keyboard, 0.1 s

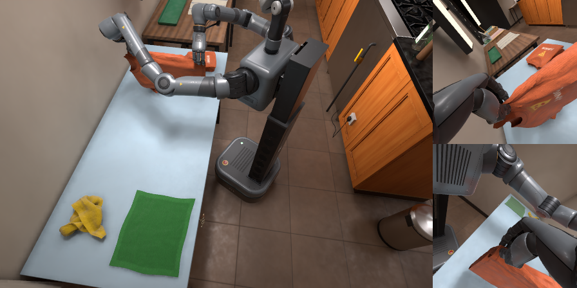R -58 765 1014, 1 100 0, -12 0 -99, 0, tips 17 43 121, 25 58 124, 6 59 124, -13 54 121. L -424 762 1062, 0 100 0, -12 0 -99, 1, tips 18 -42 121, 25 -60 124, 6 -60 124, -13 -54 121. Base. Camera 1841, 2 84 54, 100 -2 0

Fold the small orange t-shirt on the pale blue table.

R> f5 s5 L> a1 f5 s5 x1
